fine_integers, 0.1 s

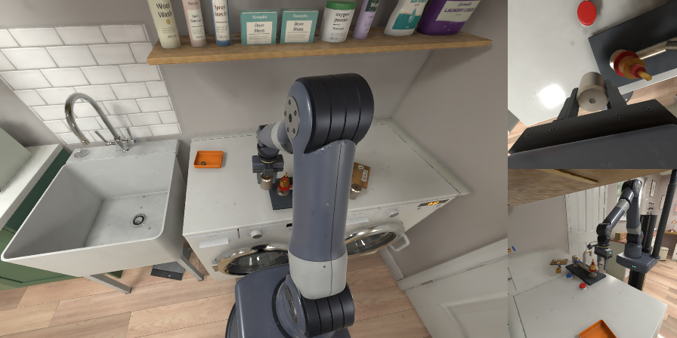R 479 11 123, 0 -1 -100, -11 -99 1, 47. Camera 19 141 722, 66 -11 -75, -17 -99 0
47874,1140,12326,31287,-1688,-29,4735

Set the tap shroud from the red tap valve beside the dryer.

47798,3334,7872,31397,-1008,-22,3608
